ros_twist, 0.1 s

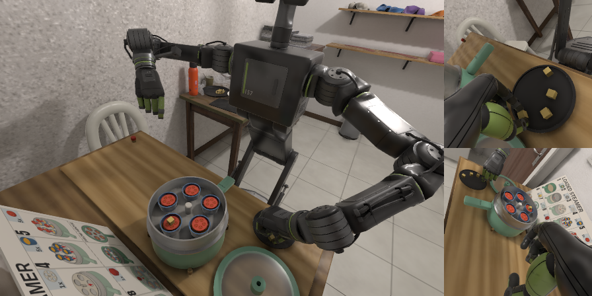R 414 -190 1067, 0 0 -100, 50 87 0, 27, tips 16 18 107, 16 76 108, 6 43 74, -10 40 66, -21 39 59. L 416 260 861, 1 0 -100, 38 93 0, 2, tips 15 -33 125, 16 -58 126, 6 -44 70, -10 -40 63, -21 -39 57. Base. Camera 772 302 1378, -67 -45 -59, -60 80 8

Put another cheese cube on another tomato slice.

right_twist: {linear: {x: 0.000, y: 0.000, z: 0.000}, angular: {x: 0.00, y: 0.00, z: 0.00}}
right_gripper: {position: 0.027}
right_thumb: {thumb_x: 0.000, thumb_y: 0.000, thumb_z: 0.000}
right_index: {index_x: 0.000, index_y: 0.000, index_z: 0.000}
right_middle: {middle_x: 0.000, middle_y: 0.000, middle_z: 0.000}
right_ring: {ring_x: 0.000, ring_y: 0.000, ring_z: 0.000}
right_little: {little_x: 0.000, little_y: 0.000, little_z: 0.000}
left_twist: {linear: {x: 0.021, y: -0.019, z: 0.183}, angular: {x: 0.00, y: 0.00, z: 0.04}}
left_gripper: {position: 0.000}
left_thumb: {thumb_x: 0.000, thumb_y: 0.000, thumb_z: 0.000}
left_index: {index_x: 0.000, index_y: 0.000, index_z: 0.000}
left_middle: {middle_x: 0.000, middle_y: 0.000, middle_z: 0.000}
left_ring: {ring_x: 0.000, ring_y: 0.000, ring_z: 0.000}
left_little: {little_x: 0.000, little_y: 0.000, little_z: 0.000}
cmd_vel: {linear: {x: 0.000, y: 0.000}, angular: {z: 0.00}}
